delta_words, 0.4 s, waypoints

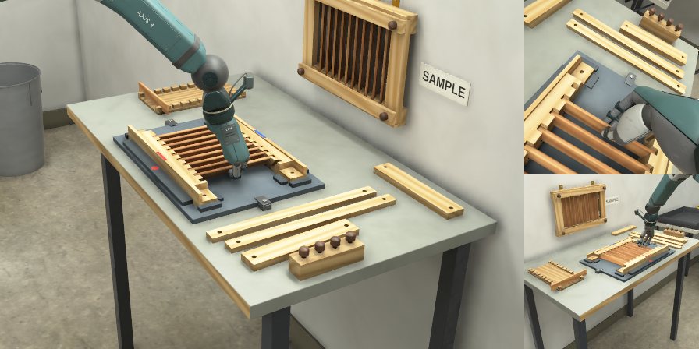R -49 734 1463, -5 81 58, 39 55 -74, 4, tips 13 37 124, 21 56 127, 4 56 126. Base. Camera 763, 1 46 89, 100 -1 0

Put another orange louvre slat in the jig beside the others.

R right 0 open 8t500496499i500505499m500505499 B500500500
